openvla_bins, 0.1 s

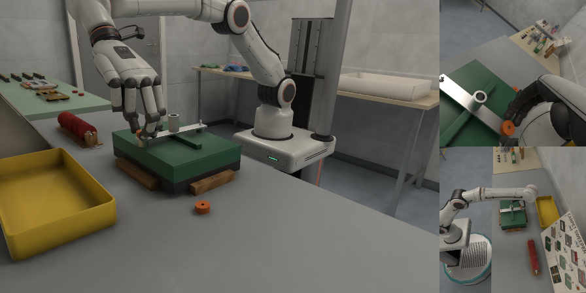R -179 -42 680, -3 93 36, 74 26 -62, 30, tips 22 40 176, 34 91 178, 9 91 178, -14 60 80, -31 59 72. Camera 1145, 4 -93 -35

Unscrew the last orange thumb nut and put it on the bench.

128 128 128 127 156 139 80 127 129 127 127 127 128 128 128 128 128 128 128 128 128 132
